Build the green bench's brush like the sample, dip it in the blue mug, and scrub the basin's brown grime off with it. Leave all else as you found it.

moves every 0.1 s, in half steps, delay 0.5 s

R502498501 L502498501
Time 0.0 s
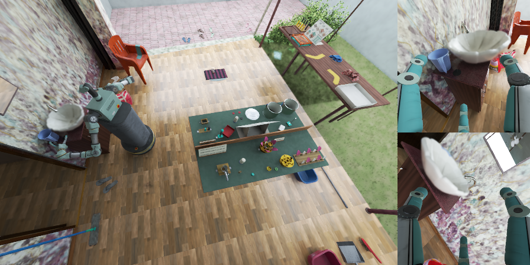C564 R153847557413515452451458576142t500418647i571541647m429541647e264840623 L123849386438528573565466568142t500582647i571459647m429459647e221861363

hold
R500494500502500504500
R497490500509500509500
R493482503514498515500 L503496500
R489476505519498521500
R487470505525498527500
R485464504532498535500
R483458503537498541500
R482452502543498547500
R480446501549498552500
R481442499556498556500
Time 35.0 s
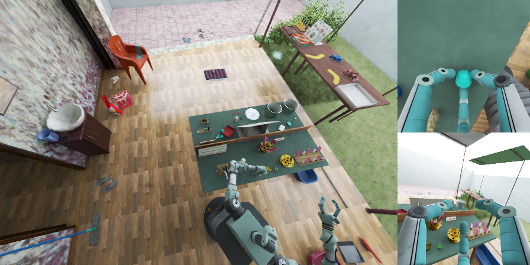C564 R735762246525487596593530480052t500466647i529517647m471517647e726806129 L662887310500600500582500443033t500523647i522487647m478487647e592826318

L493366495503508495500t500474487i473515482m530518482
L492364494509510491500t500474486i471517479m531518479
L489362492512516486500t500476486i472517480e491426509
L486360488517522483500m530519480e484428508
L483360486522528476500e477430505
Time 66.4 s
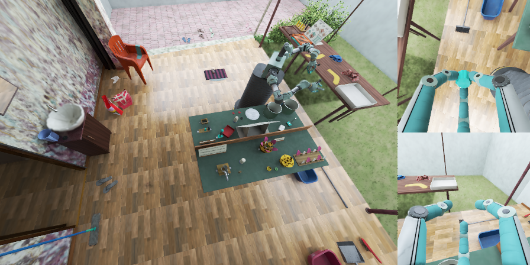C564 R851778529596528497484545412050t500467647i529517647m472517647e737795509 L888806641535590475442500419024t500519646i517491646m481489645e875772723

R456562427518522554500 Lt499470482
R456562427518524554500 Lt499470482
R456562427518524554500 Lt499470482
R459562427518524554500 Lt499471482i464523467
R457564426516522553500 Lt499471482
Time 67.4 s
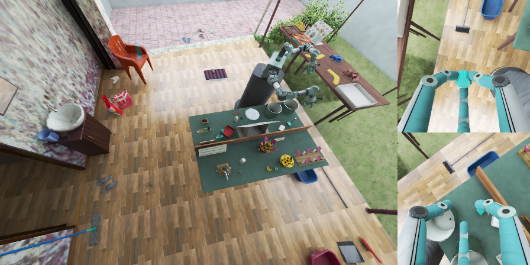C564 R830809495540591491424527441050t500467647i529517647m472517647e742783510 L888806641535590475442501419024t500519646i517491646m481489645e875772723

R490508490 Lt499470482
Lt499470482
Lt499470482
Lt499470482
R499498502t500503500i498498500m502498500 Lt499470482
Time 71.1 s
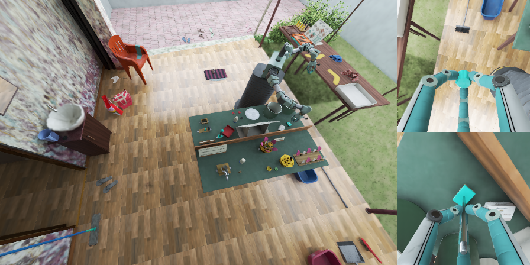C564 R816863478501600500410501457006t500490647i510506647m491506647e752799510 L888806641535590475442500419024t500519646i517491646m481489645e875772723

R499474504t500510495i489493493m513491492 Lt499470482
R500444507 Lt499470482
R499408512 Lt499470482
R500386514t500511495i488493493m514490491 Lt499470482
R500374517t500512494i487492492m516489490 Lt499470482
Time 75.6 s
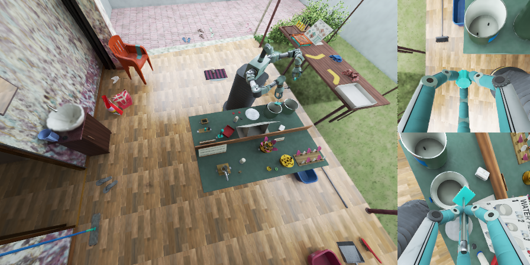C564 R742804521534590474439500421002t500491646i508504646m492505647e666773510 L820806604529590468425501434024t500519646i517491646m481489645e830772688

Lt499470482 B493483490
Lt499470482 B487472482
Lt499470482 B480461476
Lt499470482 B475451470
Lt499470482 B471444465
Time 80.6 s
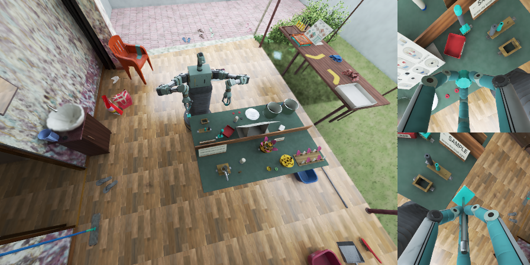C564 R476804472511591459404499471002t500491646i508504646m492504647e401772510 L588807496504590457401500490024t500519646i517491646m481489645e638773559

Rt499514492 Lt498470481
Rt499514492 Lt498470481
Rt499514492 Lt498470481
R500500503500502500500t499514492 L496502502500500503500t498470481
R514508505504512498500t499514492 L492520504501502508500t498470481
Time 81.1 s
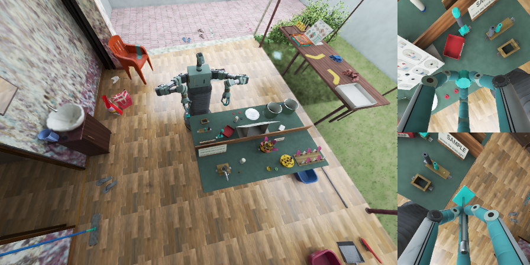C564 R472805472512591460404500471002t500491646i508504646m492504647e401773510 L585806495505590458400501490024t500519646i517491646m481489645e638772559

R535518510508526496500t499514492 L488540506503504517500t498470481
R554530514512540494500t499514492 L484560508506504526500t498470481
R569536517515548493500t499514492 L480566511506502533500t498470481
R573540517515554493500t499514492 L474570516507500542500t498470481
R575540519516554492500t499514492 L467568523507498546500t498470481
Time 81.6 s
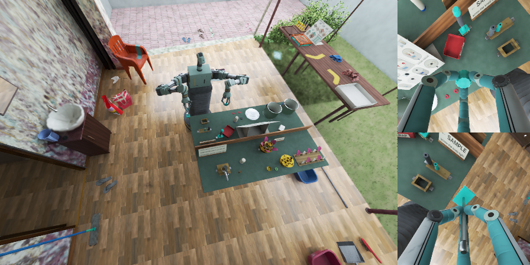C564 R474805472512591460404500473002t500491646i508504646m492504647e402773510 L585807495503591458400499490024t500519646i517491646m481489645e638774559

R571542518516556492500t499514492 L462564527509494550500t498470481
R571542518516554492500t499514492 L458558529509490553500t498470481
R571542518516556492500t499514492 L456552530510486559500t498470481
R571542518516556492500t499514492 L458544532511482561500t498470481
R571540518516556492500t499514492 L465534529512476562500t498470481
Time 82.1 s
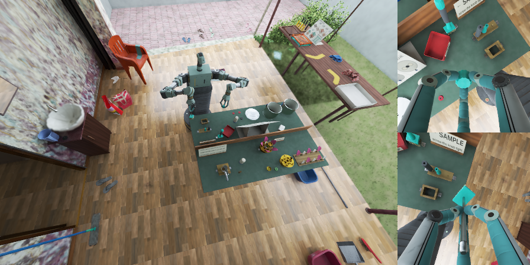C564 R486812474504594466400506505002t500491646i508504646m492504647e414773502 L580821497482591462403477491024t500519646i517491646m481489645e642785562

R571542518516554492500t499514492 L470524525512472562500t498470481
R569542517516554492500t499514492 L478516521512468560500t498470481
R569542517516554492500t499514492e571542489 L486510517511466557500t498470481
R569544517516556492500t499514492e571532494 L495506511512464552500t498470481
R567546516516554492500t499514492 L501502508511464550500t498470481
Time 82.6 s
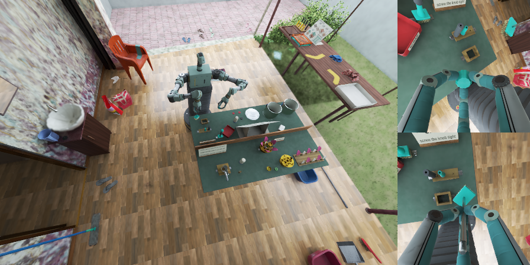C564 R502823478498598478412508547002t500491646i508504646m492504647e433779494 L570833503449578465423440479024t500519646i517491646m481489645e646802573

R561560514515550493500t499514492 L508502503510464544500t498470481
R551568511512542494500t499514492 L510500502508468537500t498470481
R535572510508528496500t499514492 L507498500505480523500t498470481
R517570507503516495500t499514492 Lt498470481
R505560503t499514492 Lt498470481
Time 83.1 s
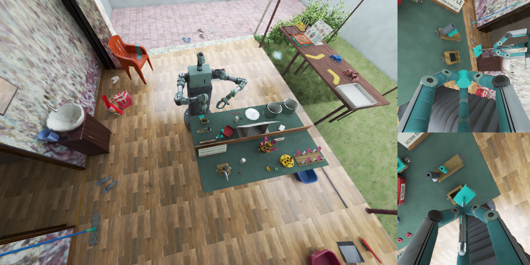C564 R520834482497600493443504582002t500491646i508504646m492504647e453789490 L567836507428552454468417455024t500519646i517491646m481489645e649811591

R499550502t499514492 Lt498470481
R496528502t498514492 Lt498470481
Rt498514492 Lt498470481
R498500503500500500500t498514492 Lt498470481
Rt498514492 Lt498470481
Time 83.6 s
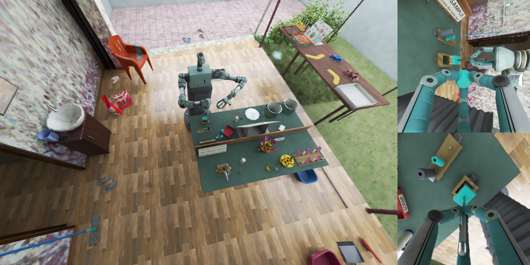C564 R528848484500600500462500592002t500491646i508504646m492504647e459801491 L569836506427542446490415448024t500519646i517491646m481489645e650812598

Rt498514492 Lt498470481
R497496500t498515492i486491491 Lt498470481
Rt498515492 Lt498470481
Rt498514492 L493496503t498470481
Rt498515492m517488487 Lt498470481
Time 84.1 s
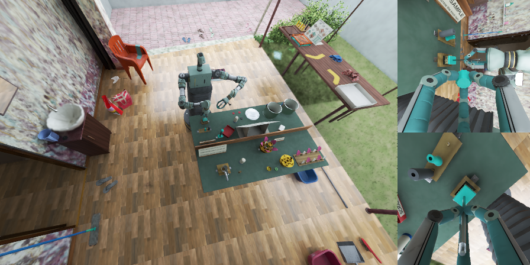C564 R528854484500600500462500592002t500491646i508504646m492504647e458806491 L569836506427542446489415449024t500519646i517491646m481489645e650812598

Rt498515492 L493496503t498470481
Rt498515492 Lt498470481
Rt498515492m517488488 Lt498470481
Rt498515492 Lt498470481
Rt498515492 Lt498470481
R493498503t498515492 Lt498470481
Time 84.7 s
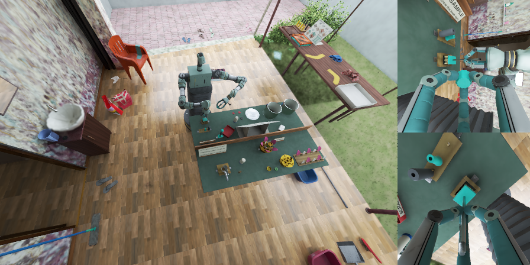C564 R528854484500600500462500592002t500491647i508504646m492505646e459806491 L568836506427542446489415449024t500519646i517491646m481489645e650812597

R489502502501502496500t498515492 Lt498470481
R484504501499502494500t498515492i485492491m517487488 Lt498470481
R487504501t498515492 Lt498470481
R493502503t498515492 Lt498470481
Rt498514491 Lt498470481
Rt498514491 Lt498470481
Rt498514492 Lt498470481
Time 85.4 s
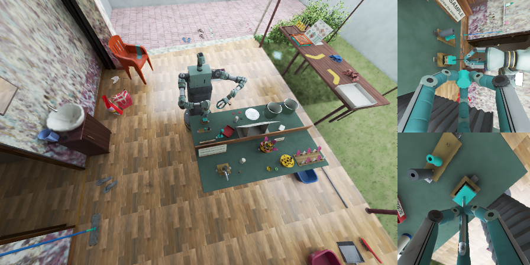C564 R527854484501600500463500593002t500491647i508504646m492505647e456807491 L568836506427542446489415449024t500519646i517491646m481489645e650812597

Rt498514492 Lt498470481
Rt498514492 Lt498470481
Rt498514492 Lt498470481
R497496500t498514492 Lt498470481
R496496499t498514492 Lt498470481
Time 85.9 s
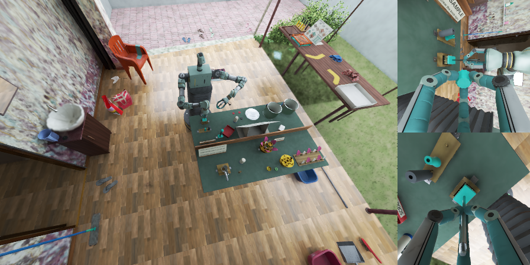C564 R526855484503600499463502593002t500491646i508504646m492505647e456808492 L568836506427542446489415449024t500519646i517491646m481489645e650812597

Rt498514492m518487487 Lt498470481
Rt498514492 Lt498470481
Rt498514492 Lt498470481
Rt498514492m517487487 Lt498470481
Rt498514492 Lt498470481
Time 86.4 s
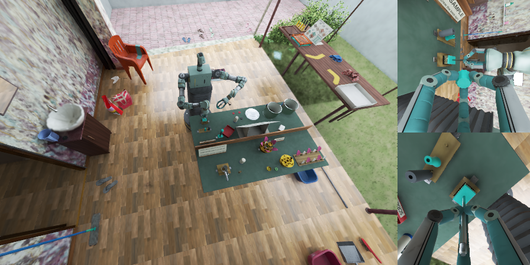C564 R526855484502600499463502593002t500491646i508504646m492505647e456808492 L568836506427542446489415449024t500519646i517491646m481489645e650812597

Rt498514492 Lt498469481
R498496503t498514492 Lt498469481
R498498506t498514492 Lt498470481
R500498507t498514492 Lt498470481
Rt498514492 Lt498470481
R499498504t498514492 Lt498469481
Rt498514492 Lt498469481
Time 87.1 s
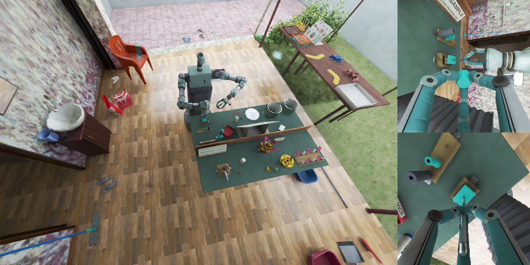C564 R526855484502600499463502593002t500491646i508504646m492505647e455808492 L568836506427542446489415449024t500519646i517491646m481489645e650812597

Rt498514492 Lt498470481
Rt498514492 Lt498470481
Rt498514493 Lt498469481
R499498502t498514493 Lt498469481
R499504502t498514492 Lt498469481
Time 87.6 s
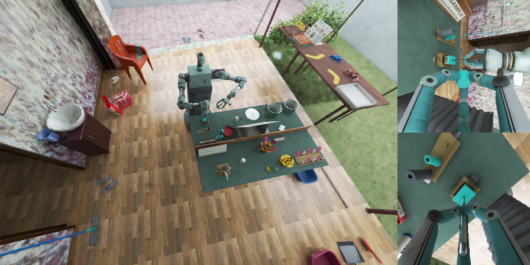C564 R526855484502600499463502593002t500491646i508504646m492505647e456808492 L568836506427542446489415449024t500519646i517491646m481489645e650812597

R499510502t498515492i486492491m518487487 Lt498470481
R499518502t498515492 Lt498469481
R499522502t498514492 Lt498469481
R499524502t498514492m517488488 Lt498469481
R497524500t498514492e500512503 Lt498469481
R496522502t498515492m518487487e499506502 Lt498469481
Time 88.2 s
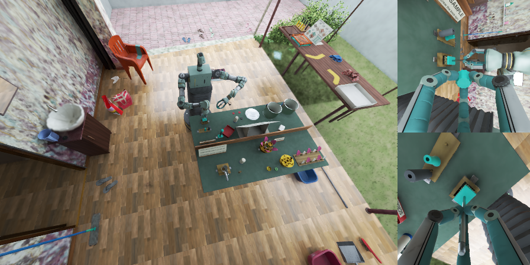C564 R526856484502600499463502593002t500491647i508504646m492504647e456809492 L568836506427542446489415449024t500519646i517491646m481489645e650812597

R496518502t498515492 Lt498469481
R497510500t498514492m517488488 Lt498469481
R496508502t498514492 Lt498469481
Rt498514492 Lt498469481
Rt498515492 L497498500t498469481
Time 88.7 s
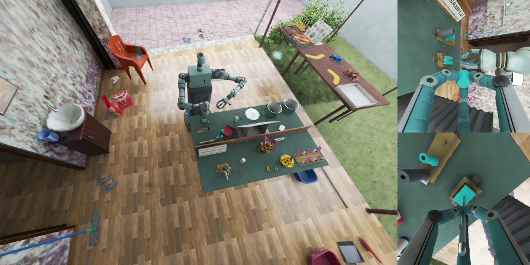C564 R527861484502600499463502593002t500491647i508504646m492505647e456811492 L568836506427542446489415449024t500519646i517491646m481489645e650812597

Rt498515492 Lt498469481
Rt498515492m517488488 Lt498469481
R497500505t498515492 Lt498469481
R495494504t498515492 Lt498469481
R497494500t498515492 Lt498469481
R497494498t498515492 Lt498469481i464521469
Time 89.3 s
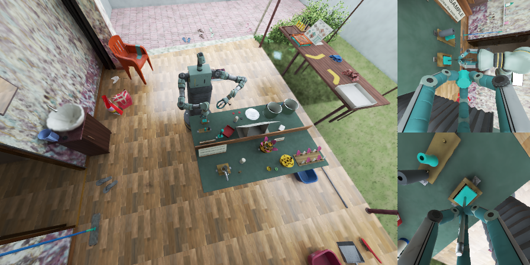C564 R527862484503600499463502593002t500491647i508504646m492504646e455811492 L568836506427542446489415449024t500519646i517491646m481489645e650812597

R500496497t498515492 Lt498469481
R497498500t498515492 Lt498469480
R499500502t498515492 Lt498469481
R498504503t498515492i487492491 Lt498470481m537522470
R498504503t498515492 Lt498470481
R498504503t498515492 Lt498469481
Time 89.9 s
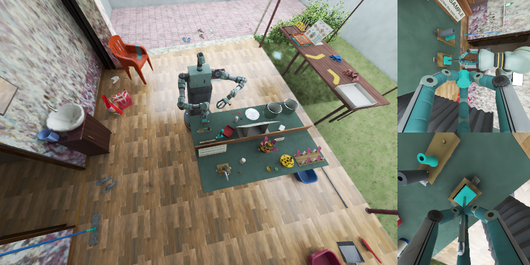C564 R526862484502600499463501593002t500491647i508504646m492504647e455811492 L568836506427542446489415448024t500519646i517491646m481489645e650812597

Rt498515492 Lt498469481m538522469
Rt498515492 Lt498469481
Rt498515492 Lt498469481
Rt498515492 Lt498469481m537522470
Rt498515492 Lt498469481
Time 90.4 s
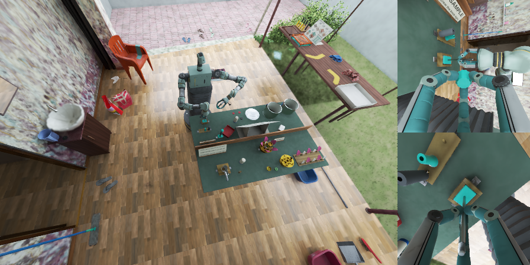C564 R527863484502600499463501593002t500491647i508504646m492505647e455811492 L568836506427542446489415449024t500519646i517490646m481489645e650812597

Rt498512494i489494494m514490491 Lt498469481
R496496502t499505498i496498498m505496497 Lt498469481
R494496501t500499500i501500500m499500500 Lt498469481
Rt500498500i502501500m498501500 Lt498469481i465522469
Rt500497499i503501499m498501499 Lt498469481
R496488502500490500500t500496499i503502499m497502499 Lt498469481m538522469
R496476502500476500500t500489499i509506500m491505499 Lt498469481
R498460503500460500500t500484500i514508501m486508500 Lt498469480
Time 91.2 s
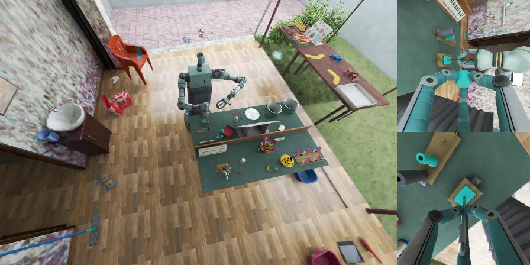C564 R526863484503600499463502593004t500490647i509505646m492505647e455812492 L568836506427542446489415449024t500519646i517490646m481489645e650812597

R499452502500450500500i511507501 Lt498469480
R499446502499444502500 Lt498469481
R497446500499442502500 Lt498469481
R498446503499442502500i501501500 Lt498469481
R498444503500442500500 Lt498469480
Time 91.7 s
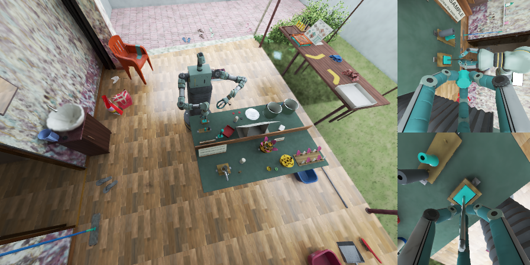C564 R526862484502600499458502591015t500484646i513507645m487508646e455810492 L568836506427542446489415449024t500519646i517491646m481489645e650812597

R498444503500442500500 Lt498469480
R497446500500442500500 Lt498469481
R498448496500442500500e504458501 Lt498469481
R499452492500442500500 Lt498469481
R499460480499442502500 Lt498469481
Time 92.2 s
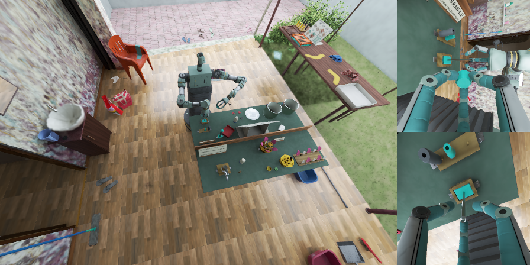C564 R526851484502600500425501566041t500471646i524514646m475514647e455798491 L568836506427542446489415449024t500519646i517491646m481489645e650812597

R499472467499442502500 Lt498469480
R500484451499442502500 Lt498469480
R501494437500442500500 Lt498469481i464521469
R502512418500446500500 Lt498469481
R502526404500452500500 Lt498469481
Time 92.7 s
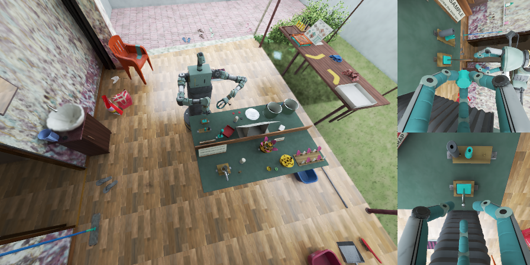C564 R526838483501600500402501522041t500471646i524514646m475514647e456785491 L568836506427542446489415449024t500519646i517491646m481489645e650811597

R503542402500466500500 Lt498469481
R503552409497478500500 Lt498469481m537522470
R502550428 Lt498469481
R499540446 Lt498469481
R497522469 Lt498469481
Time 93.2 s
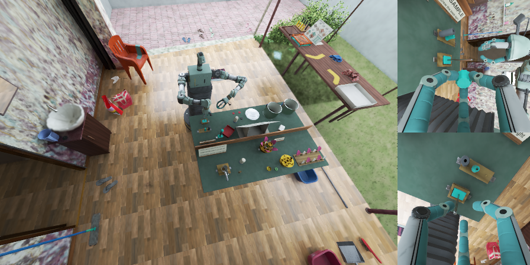C564 R527837471500600501402500482041t500471646i524514646m475514647e459781491 L568836506427542446489415449024t500519646i517491646m481489645e650811597

Lt498469481
Lt498469481
Lt498469481
Lt498469481
R498498503500498500500 Lt498469481
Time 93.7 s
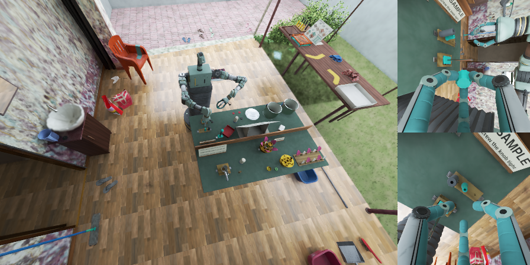C564 R528847452499600501406500466041t500471646i524514646m475514647e469786492 L568836506427542446489415448024t500519646i517490646m481489645e650811597

R498504503500488500500t500501500 Lt498469481
R500512503501474498500 Lt498469481
R500524503501460498500 Lt498469481
R500530503500450500500 Lt498469481
R500534503498442499500 Lt498469481
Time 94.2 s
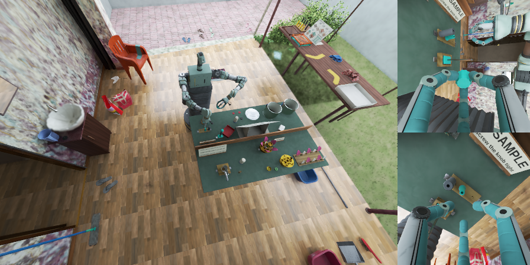C564 R528848450500600500406500466041t500471646i524514646m475514647e470787492 L568836506427542446489415449024t500519646i517490646m481489645e650811597

R500534503498440499500 Lt498469481
R500536503500440500500 Lt498469481
R500538503500440500500 Lt498469481
R502550504500446500500 Lt498469481
R500566503500454500500 Lt498469481
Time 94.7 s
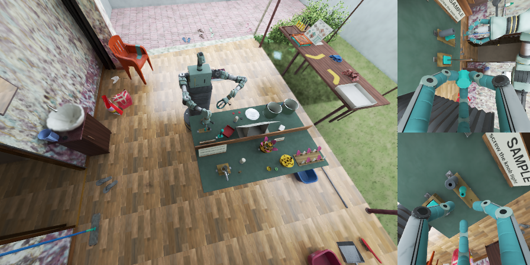C564 R528853450500600500417500444040t500472646i524514646m475514647e471788492 L568836506427542446489415449024t500519646i517490646m481489645e650811597

R498578503500470500500 Lt498469481
R497576500 Lt498469481
R498564503 Lt498469481
R498548503 Lt498469481
R498526503 Lt498469481
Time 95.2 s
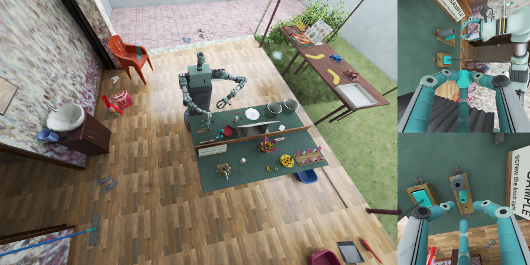C564 R529863450500600500450500413040t500472646i524514646m475514647e472793492 L568836506427542446489415449024t500519646i517490646m481489645e650811597

Lt498469481
Lt498469481
Lt498469481
Lt498469481
Rt500503500i497498500m503498500 Lt498469481
